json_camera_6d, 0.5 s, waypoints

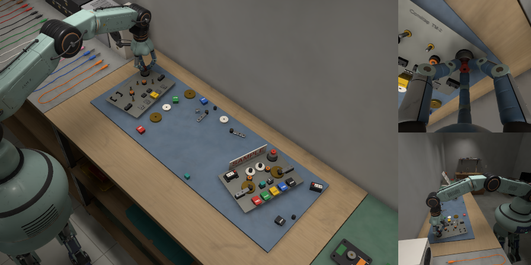R -231 -279 1743, -1 63 77, 51 -66 55, 14, tips 0 -15 146, 13 7 146, -13 7 146. Base. Camera 2085, 2 -64 -77
{"arm": {"position": [-0.231, -0.279, 1.743], "rotation": [-0.860, -0.402, 0.315, 0.510, -0.662, 0.549], "gripper": 0.014, "thumb": [0.000, -0.015, 0.146], "index": [0.013, 0.007, 0.146], "middle": [-0.013, 0.007, 0.146]}, "base": [0.000, 0.000, 0.000]}

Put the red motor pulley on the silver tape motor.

{"arm": {"position": [-0.231, -0.279, 1.743], "rotation": [-0.860, -0.402, 0.315, 0.510, -0.662, 0.549], "gripper": 0.024, "thumb": [0.000, -0.020, 0.146], "index": [0.017, 0.010, 0.146], "middle": [-0.018, 0.009, 0.146]}, "base": [0.000, 0.000, 0.000]}
